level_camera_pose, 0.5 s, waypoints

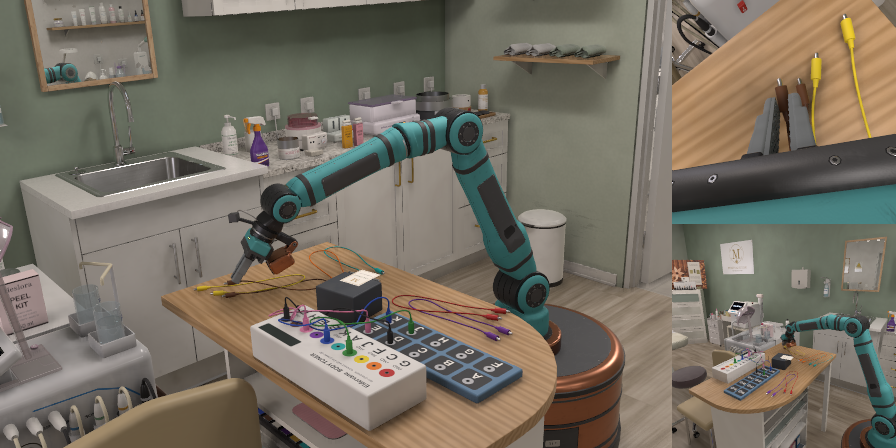R -294 677 1631, -56 81 -15, -25 0 97, 11. Base. Camera 740, -2 32 95, 100 6 0
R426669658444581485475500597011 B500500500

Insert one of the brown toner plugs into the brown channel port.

R429652658446583491484500599000
